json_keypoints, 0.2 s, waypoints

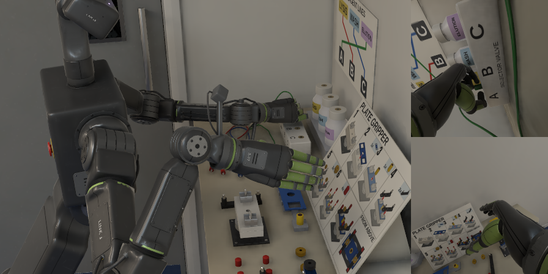R 370 -392 345, 67 51 -54, 63 -77 5, 96, tips 15 -12 123, 21 106 124, 4 106 125, -13 107 122, -28 104 102. L 687 329 61, 62 69 -37, -78 61 -15, 12, tips 17 -28 106, 17 -66 108, 6 -44 72, -10 -41 63, -21 -39 57. Base. Camera -58 -1398 967, 22 86 -46, 96 -28 -6
{"right": {"points": [290.3, -453.8, 409.7, 333.5, -347.4, 342.0, 407.2, -436.8, 347.8], "thumb": [14.9, -12.0, 123.1], "index": [21.1, 105.6, 124.2], "middle": [3.9, 106.3, 125.3], "ring": [-12.5, 106.7, 121.6], "little": [-28.2, 104.3, 102.2]}, "left": {"points": [612.4, 245.7, 106.2, 674.2, 338.5, 59.0, 698.8, 319.0, 63.8], "thumb": [17.0, -28.3, 106.2], "index": [17.5, -66.3, 108.1], "middle": [6.3, -43.8, 72.0], "ring": [-9.6, -41.2, 62.5], "little": [-21.5, -39.4, 57.0]}, "base": [0.0, 0.0, 0.000]}

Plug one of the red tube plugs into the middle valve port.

{"right": {"points": [290.5, -453.7, 409.5, 333.7, -347.4, 341.8, 407.3, -436.8, 347.8]}, "left": {"points": [606.5, 239.3, 111.0, 668.4, 331.6, 62.9, 692.5, 312.5, 67.5], "thumb": [17.0, -28.4, 106.1], "index": [17.6, -65.6, 108.3], "middle": [6.3, -43.1, 73.9], "ring": [-9.6, -40.9, 64.1], "little": [-21.4, -39.4, 58.4]}, "base": [0.1, 0.2, 0.000]}
